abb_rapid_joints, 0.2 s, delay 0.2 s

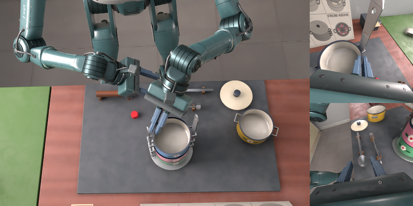R joints 31 25 -45 113 -116 68 -25, 401 35 67, 11 77 -63, 99 -14 -1, 52. L joints 49 18 -41 101 -140 77 12, 569 15 152, 56 -47 -68, -64 -77 0, 6. Torso joints 403. Base. Camera 841 1 1004, -38 3 -93, 15 99 -3
T_ROB_R: MoveAbsJ [30.8,24.9,-44.5,113.5,-115.6,68.2,-25.4], vmax, fine, tool0;
T_ROB_R: g_MoveTo 52.0;
T_ROB_L: MoveAbsJ [48.6,17.6,-41.1,100.9,-140.1,77.0,12.0], vmax, fine, tool0;
T_ROB_L: g_MoveTo 5.8;
Set_torso [402.9];
Set_base [0.0,0.0,0.0];

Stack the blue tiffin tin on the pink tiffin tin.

T_ROB_L: MoveAbsJ [46.9,18.0,-41.8,100.4,-141.0,74.8,11.6], vmax, fine, tool0;
T_ROB_L: g_MoveTo 0.4;
Set_base [-0.2,-0.2,0.0];
